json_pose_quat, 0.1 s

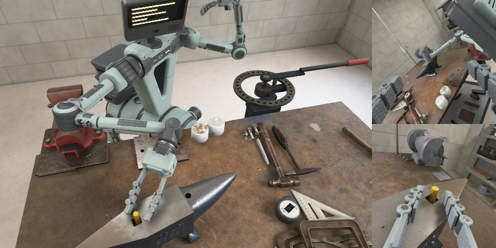R 528 -665 169, 19 -95 -26, -98 -20 1, 40. L 325 112 375, 6 -100 -7, -94 -4 -34, 116. Camera 802 -882 782, -38 61 -69, 85 53 0
{"right": {"position": [0.528, -0.665, 0.169], "rotation": [0.387, 0.616, -0.499, 0.471], "gripper": 0.040}, "left": {"position": [0.325, 0.112, 0.375], "rotation": [0.373, 0.437, -0.586, 0.571], "gripper": 0.116}}

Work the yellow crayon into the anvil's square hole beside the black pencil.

{"right": {"position": [0.527, -0.664, 0.170]}}
